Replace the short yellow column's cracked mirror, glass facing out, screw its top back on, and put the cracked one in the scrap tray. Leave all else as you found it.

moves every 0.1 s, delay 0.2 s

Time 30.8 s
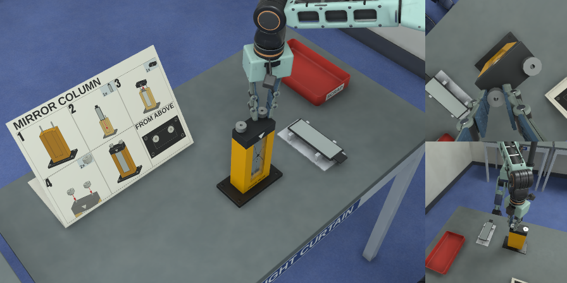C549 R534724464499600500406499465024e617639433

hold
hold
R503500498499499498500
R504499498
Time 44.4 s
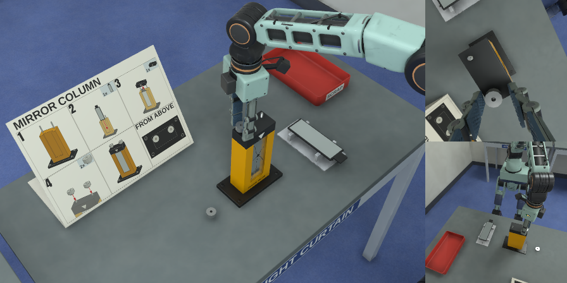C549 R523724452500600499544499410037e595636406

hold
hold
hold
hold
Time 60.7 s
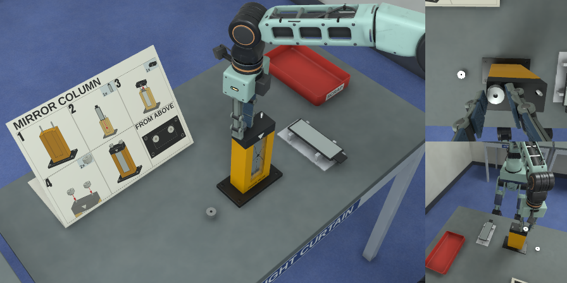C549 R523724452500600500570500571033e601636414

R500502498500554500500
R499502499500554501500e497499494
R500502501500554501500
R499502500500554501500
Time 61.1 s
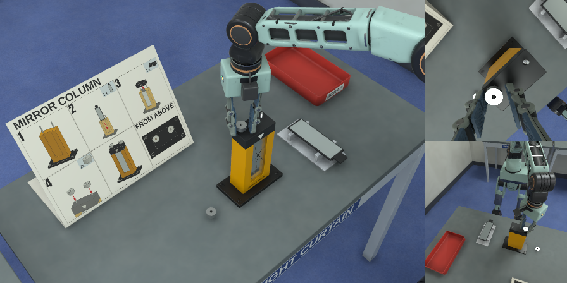C549 R523724452500600500600500497033e598636411

R499502499500554500500
R499502499500552500500
R500502500500540500500
R500502499500526500500
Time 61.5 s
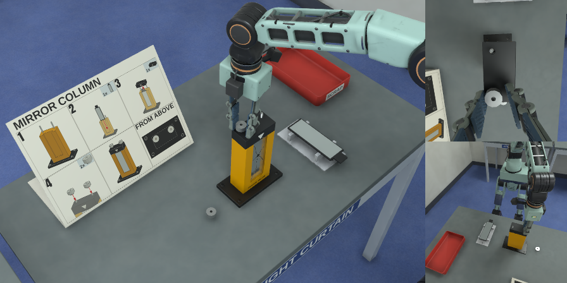C549 R523724453500600500568500426033e596636407

R500502499500512500500
hold
hold
R499502500501491500467
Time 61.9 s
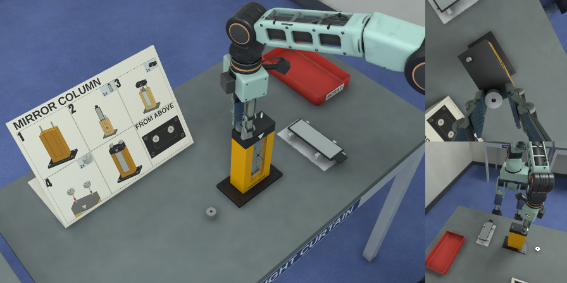C549 R523724453500600499540499408033e596636406

R500501500501481500500
R500502500500466500500
R502502497500452499500
R502502497500445499500
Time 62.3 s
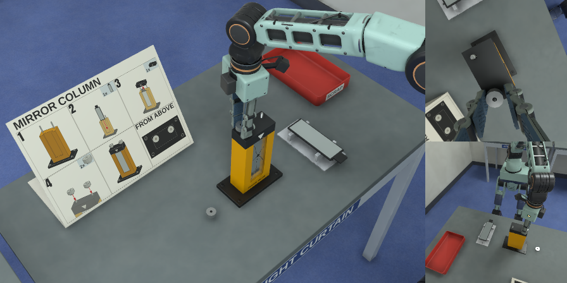C549 R522724453500600501556501417025e596636407

R502502497500445498500
R502502497500445498500
R502502497499445498500
R503502497499444498500
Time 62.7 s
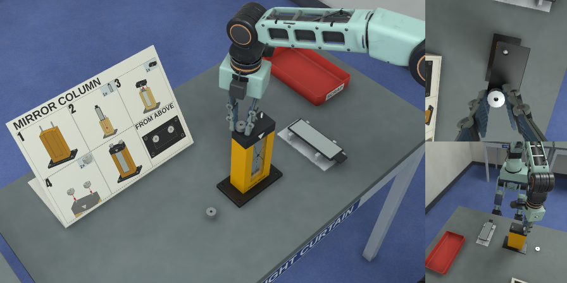C549 R522724453499600501598501480024e598636410

R503502497499443498500
R503502497499444498500e506503513
R503502497500444498500
R503502497500444498500
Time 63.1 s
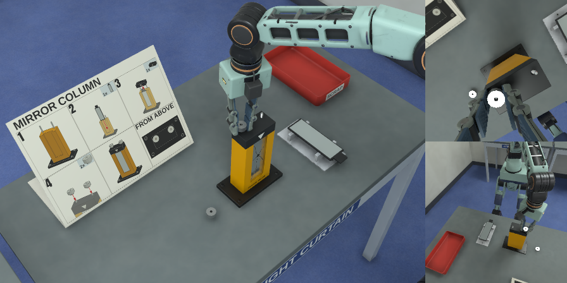C549 R522724453499600501582501558024e601636415

R503502497500445498500
R503502498500444497500
R503502498500444497500
R503502498500444498500
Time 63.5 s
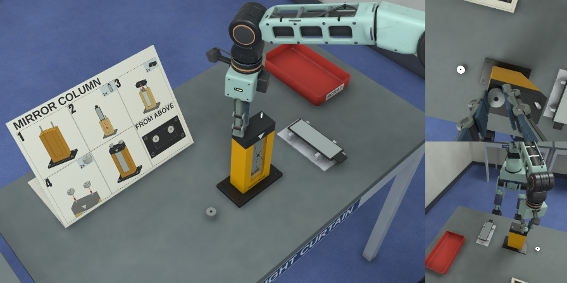C549 R522724453498600500515500599024e603637419

R504503498500445499500
R504503498500444498500
R503503498500444498500e504507511
R503503498500445498500
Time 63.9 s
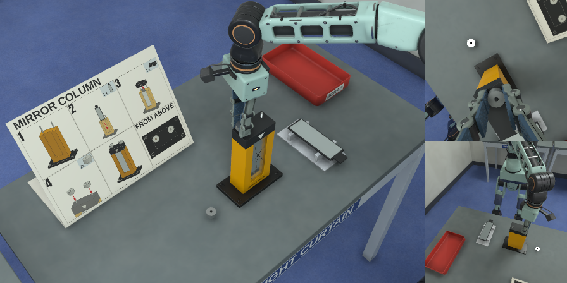C549 R522724453499600500430499571024e604639422

R503503499500445498500
R503503499500444498500
R503503499500444498500
R503503499499444498500
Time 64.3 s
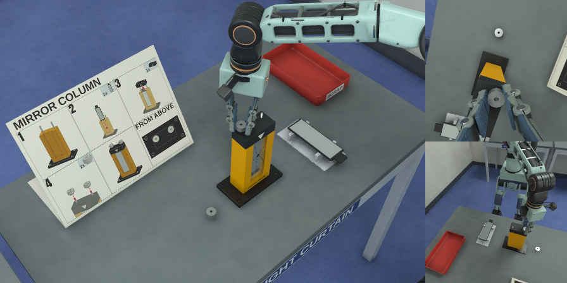C549 R522724453499600500400499510024e606641426

R503503499499447498500
R503503499500459498500
R503503499500473498500
R503503499500486498500
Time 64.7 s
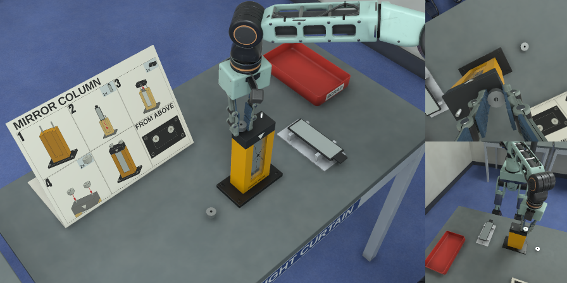C549 R522724453499600500426499433024e607643429

hold
hold
R503502499
R503501499
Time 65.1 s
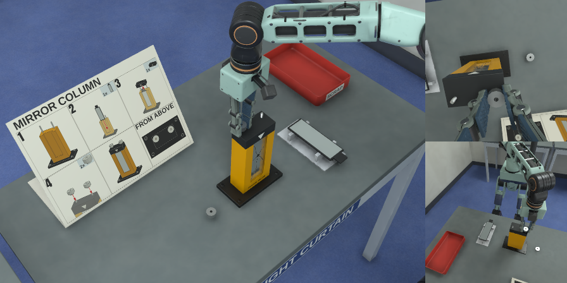C549 R522724453499600500434499425024e607644429

R503500499
R503499499
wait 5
R503501499e501504503
R503503499500501499510e501504503
R503503499500507499509
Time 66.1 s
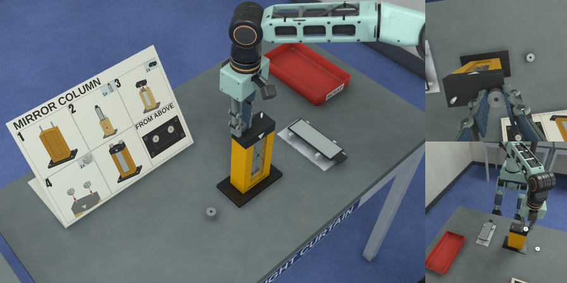C549 R522724453499600500434499425024e607644430

R502503499500516499500
R501503500500527500500
R500503499500536500500
R500503499499539500500
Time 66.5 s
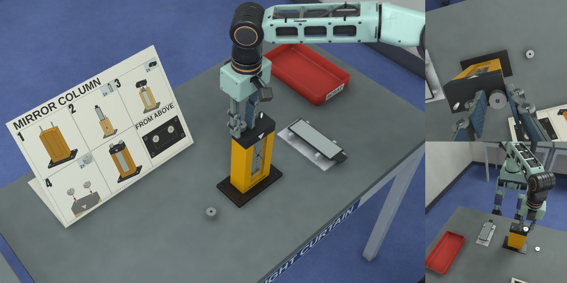C549 R523724453500600500418500443033e607644429

R500503500500540500500
R500503501500541500500
R500503501500539500500
R500502502500532500500
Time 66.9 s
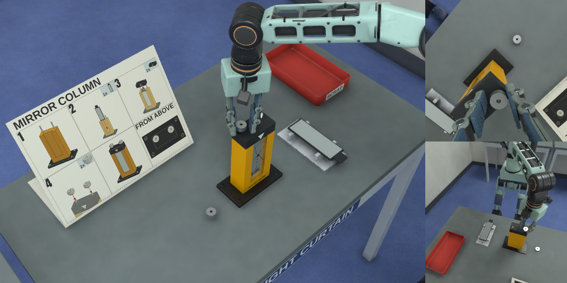C549 R523724452500600499400500498033e606642426

R500502503501521500467
R500502502501504500500
R500502501500488500500
R502503501500473499500
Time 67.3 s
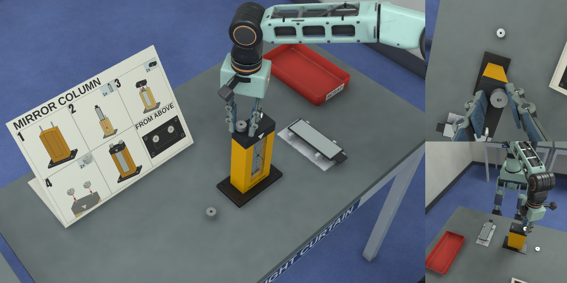C549 R522724452499600500403499526026e605641425

R504502500500463499500
R503502500500459499500
R503503500500459499500
R503503500500459498500e503507509
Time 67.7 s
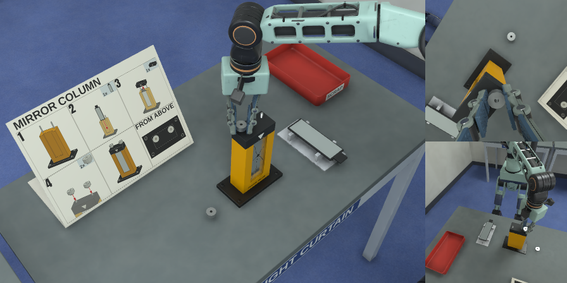C549 R522724452499600500403499474024e606642427

R503503500500460498500
R503503500500467498500
R502503500500476499500
R502503500500486499500
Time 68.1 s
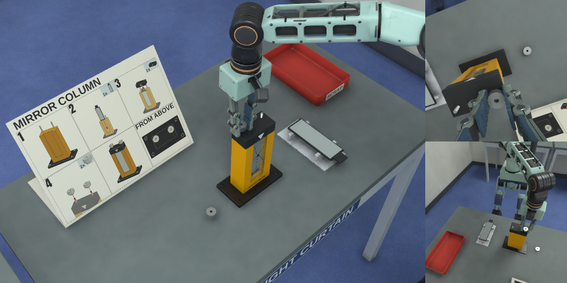C549 R522724452499600500426499433024e607644430

hold
hold
R502501500
R502500500
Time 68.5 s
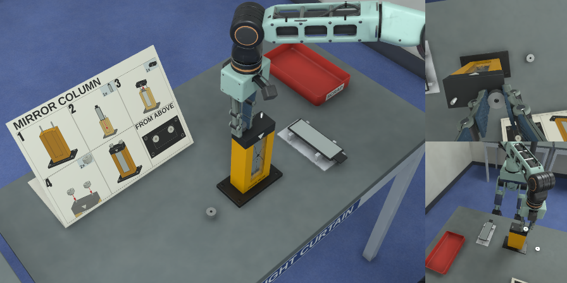C549 R522724452499600500434499425024e607644430

R502499500
hold
R502498500
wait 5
R502500500
R502502500500501499510
R502502500500508499509
R501502500500517499500
R500502500500533500500
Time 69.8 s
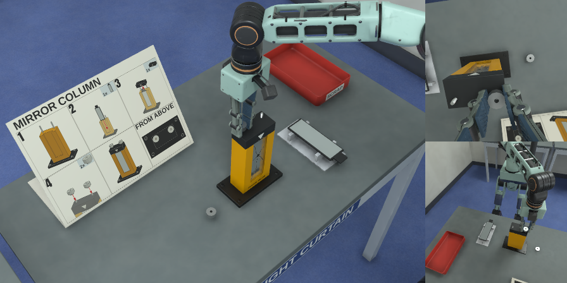C549 R523724452499600500432499426030e607644430

R499502500500547500500
R500502500500554500500
R499502502501556501500
R500502502501556501500
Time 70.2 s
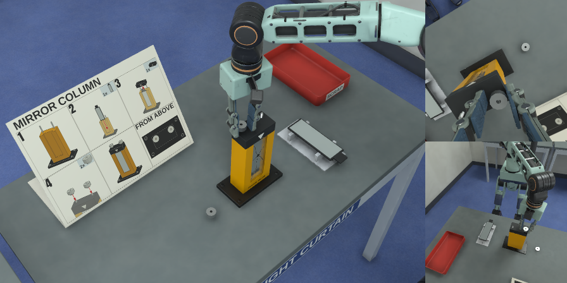C549 R523724452500600499404500472033e606642427

R500502501500555500500
R500502499500556500500
R500502499500556500500e498497493
R499502499500556501500
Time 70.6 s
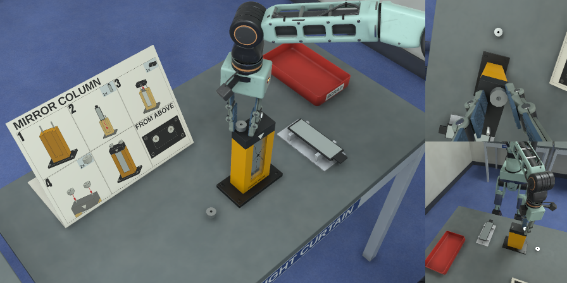C549 R523724453500600500415500552033e605639423

R499502500500556501500
R498502499501556501500
R498502499501555500500
R498502500500555501500
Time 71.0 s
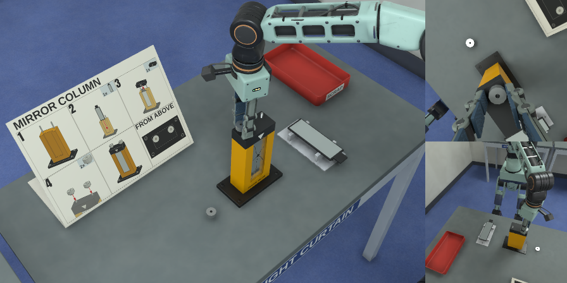C549 R523724453500600500482500598033e603638420

R498502501500553501500
R498501501501540501500
R499501500501524500467
R499501501500505500500
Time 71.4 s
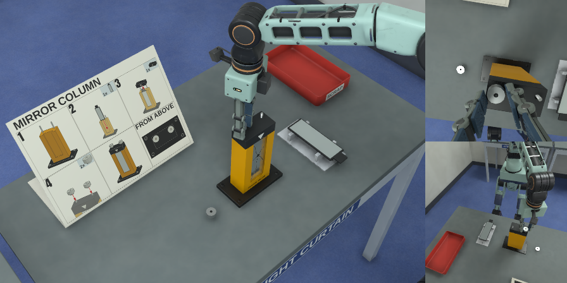C549 R523724452500600500557500582033e601636416

R500501501500486500500
R500501501500466500500
R499501500500451499500
R499501500500445499500
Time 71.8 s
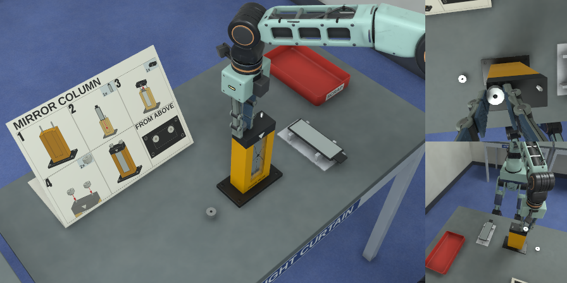C549 R523724452500600500555500583025e602637417

R499501499500443500500e506504512
R499501498500443500500
R499502498500443499500
R499502497500442499500
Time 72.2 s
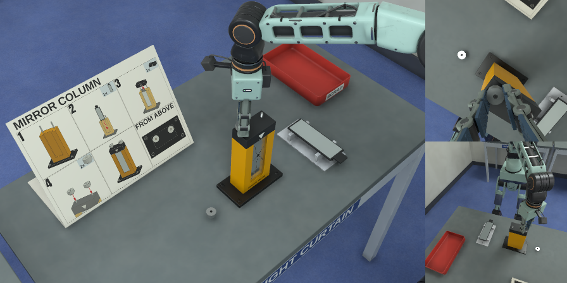C549 R523724453500600500479500598024e604638421

R500502496500442499500
R500502495500443499500
R501502495499444499500
R502502495499443499500
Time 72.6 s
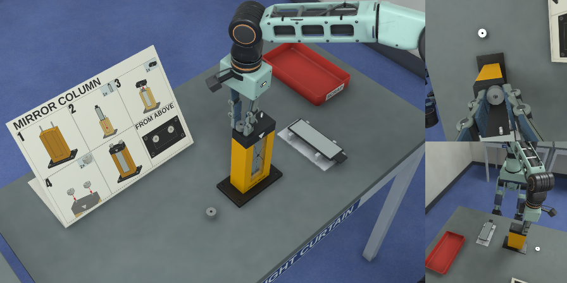C549 R522724454500600501409499541024e605640424

R502502494499443498500
R503502494499443498500e503508511
R504502494499445498500e504508512
R505502495498458498500
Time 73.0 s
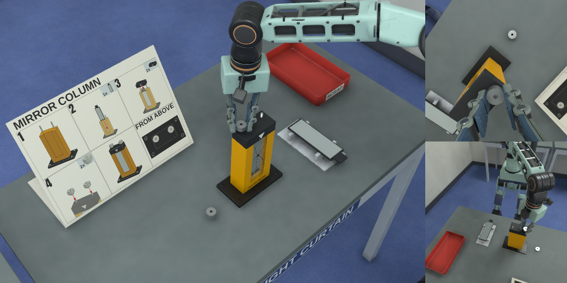C549 R521724454499600501405499470024e606643428

R506503495499473497500
R506503495499486497500
hold
hold
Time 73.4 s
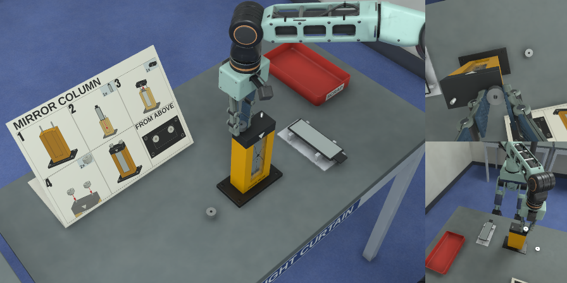C549 R521724453498600501433500426024e607644430

R506501496499499498500
R506500496
R506499496
R506498496
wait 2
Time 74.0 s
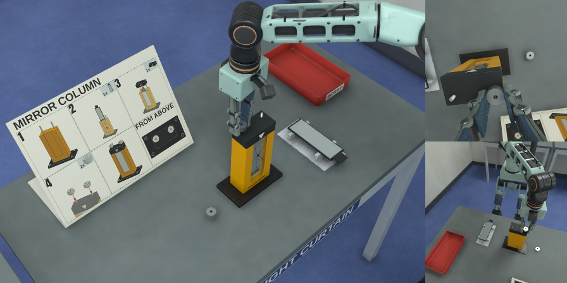C549 R521724453499600501434500425024e607644430

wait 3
R506500496
R506502496499501498510
R506502496499507498509
R503502499499517499500
R500502500499534500500
R500501499500548500500
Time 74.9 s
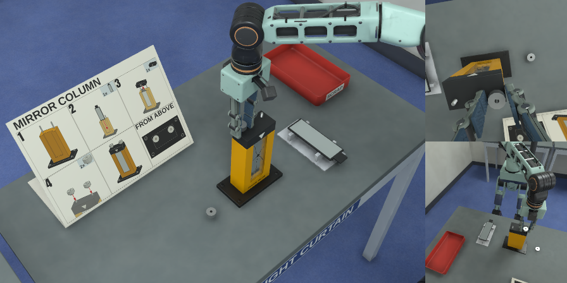C549 R523724452500600500428500430033e607644430

R500501499500555501500
R500501500500556501500
R500501500500556501500
R499501499500556500500
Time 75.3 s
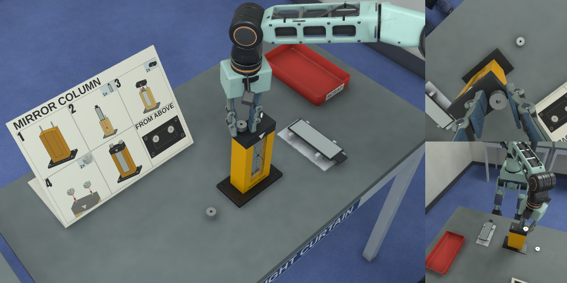C549 R523724452500600500400500494033e606641426

R499501499500556500500
R499501500500556501500
R499501500500556501500e498496494
R500501500500556501500
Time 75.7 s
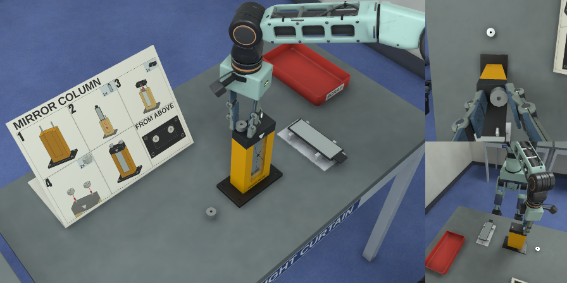C549 R523724452500600500428500570033e604639422

R500501500500556500500
R499501499500556500500
R498501500501556500500
R499501501501556501500
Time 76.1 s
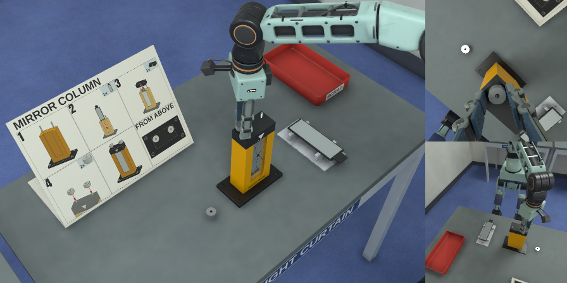C549 R523724452500600499503501600033e603637419

R499501501500556501500
R499500500500557501500
R499501500500556500500
R500500499500555500500
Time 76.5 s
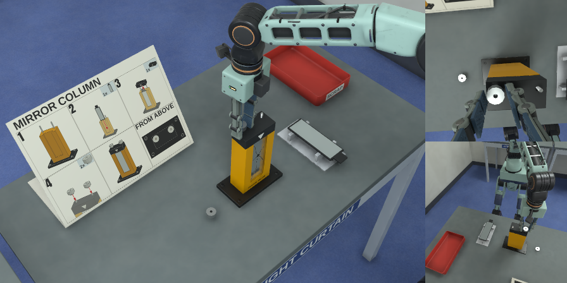C549 R523724453500600500583500555033e600636414

R500500499500555501500
R500500499500556501500
R500500500500555500500
R499500500500553500500
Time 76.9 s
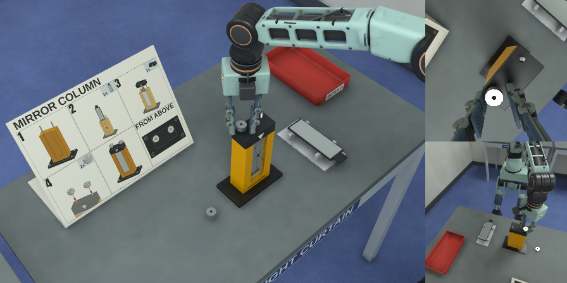C549 R523724452500600500599500486033e598635410

R500500500500541500500e498500496
R500500500500524501467
R501500501500504500500
R500500500500486500500
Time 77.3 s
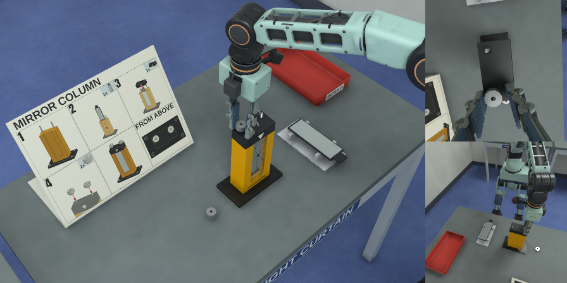C549 R523724452500600500566500425033e597636408

R502500498500466499500
R502500497500451499500
R502500497500445499500
R502500498500443499500
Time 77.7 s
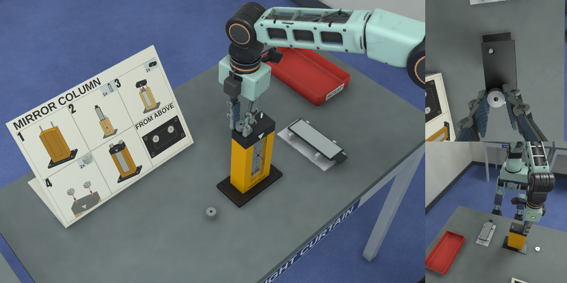C549 R522724453500600501591500459024e598636410

R502500498499442499500
R502500498499442499500
R502501498500443499500
R502501498500443499500
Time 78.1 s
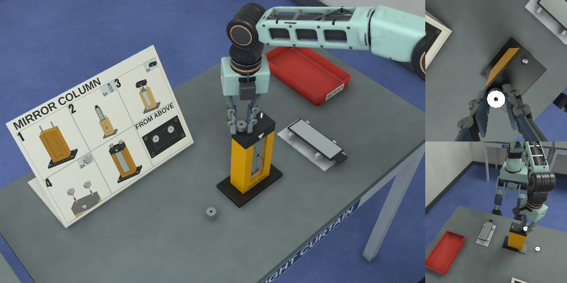C549 R522724453499600501595500530024e600636413

R502501498500443498500
R503501498499443498500e506505513
R503501498499443498500
R503501498499443498500
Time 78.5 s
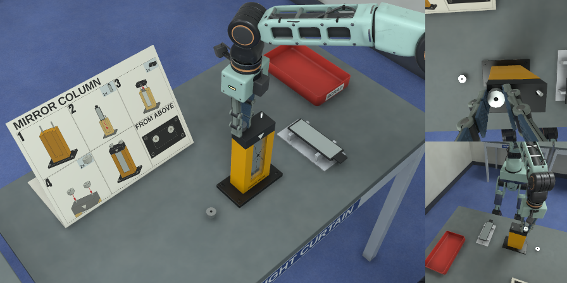C549 R522724453499600501531499595024e602637418

R503501498500443499500
R503501498500444499500
R503501498500442498500
R503501498499443498500
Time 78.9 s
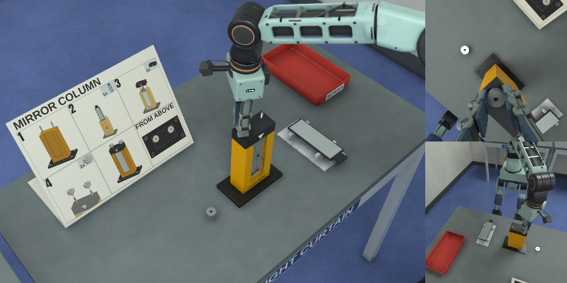C549 R522724453499600501451499587024e604638421

R503501498499443498500
R503502498499443498500
R503502498500443498500e504508511
R503502498499443499500
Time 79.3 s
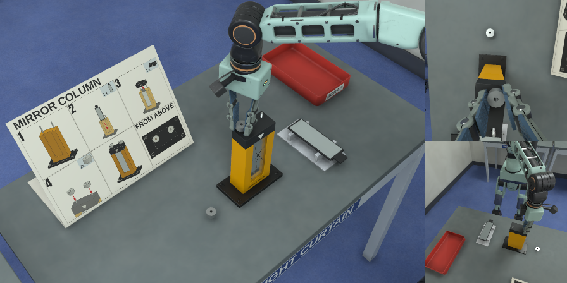C549 R522724453499600500405499532024e605641425

R503502499499443499500
R503502499499446498500
R503502499500458498500
R503502499500472499500
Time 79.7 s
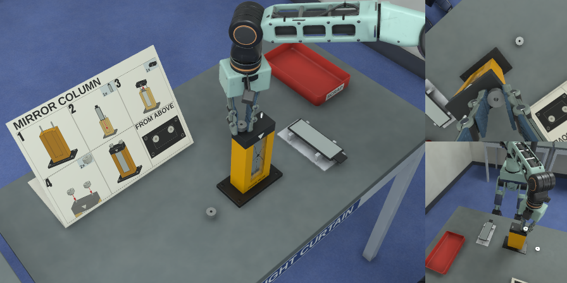C549 R522724453500600500417500444024e606644429

R503502499499486499500
R503502499499495499500
hold
hold
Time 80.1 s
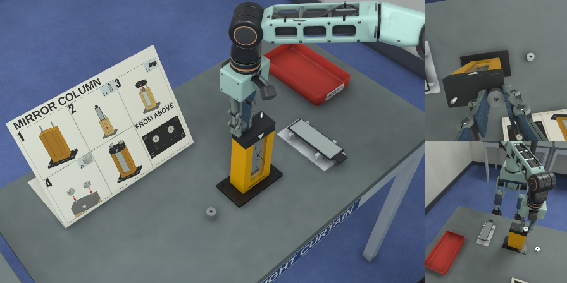C549 R522724453500600500434500425024e607645430

R503500499
R503499499
R503498498
hold
R503498499
hold
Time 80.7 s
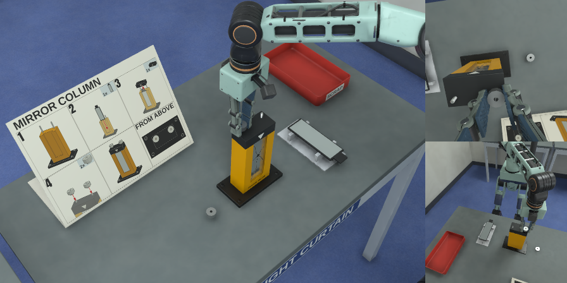C549 R522724453500600500434500425024e607644430

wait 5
R503501498
R503503498500501499510
R503503499500507499509
R501501500500517500500
R500501500500534500500
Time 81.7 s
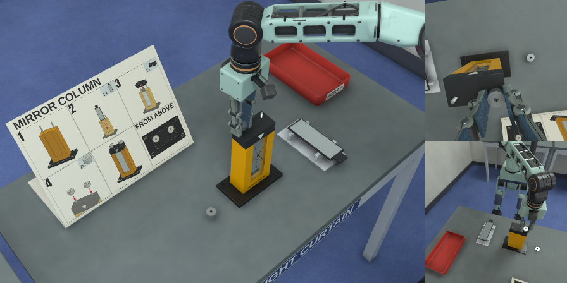C549 R522724452500600500432500426031e607644430

R500501500500548501500
R499501500500554501500
R500501501500555500500e497497494
R499501500500555500500
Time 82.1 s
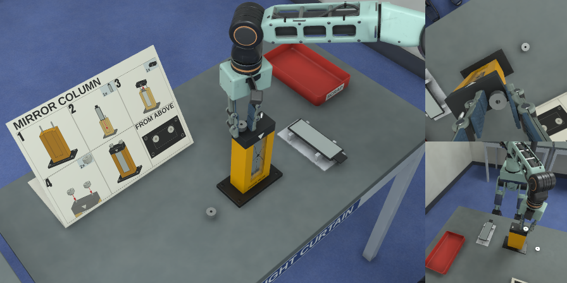C549 R523724452500600500401500484033e606642427

R500501500500556501500
R500500501500557501500
R499501499500556501500
R499500499500555500500
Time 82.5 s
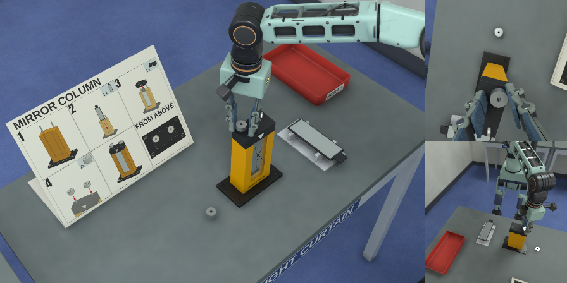C549 R523724453499600500416500554033e605639424

R499500500500555500500
R499500500500555500500
R500500500500555501500
R500500500501556501500
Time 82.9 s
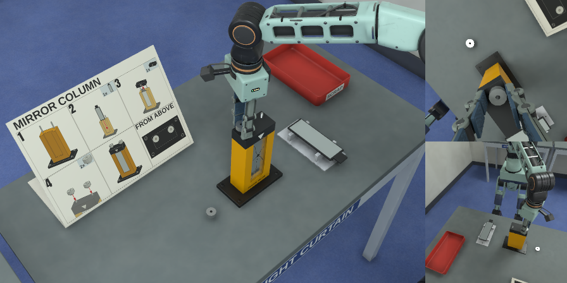C549 R523724452500600500493500600033e603638419

R500500500500556500500
R500500500500556500500
R500500500500555500500e497499493
R500500499500556501500
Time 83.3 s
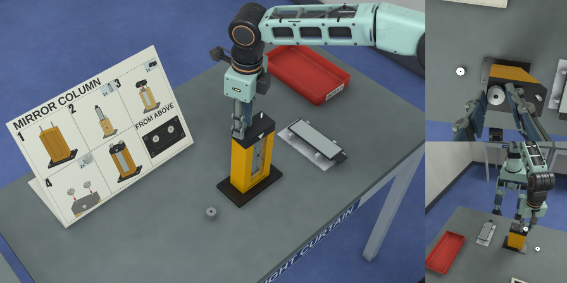C549 R523724453500600500570500572033e601636415

R500500500500556501500
R499500499500556500500
R499500500500556500500
R500500500500555500500
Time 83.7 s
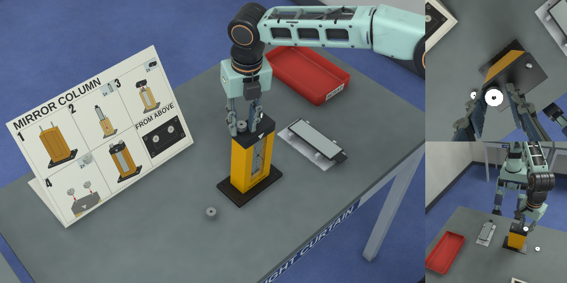C549 R523724452500600500600500507033e599636411

R501499500500553501500
R500500500500541500500
R500500500500524500467
R500500500500504500500
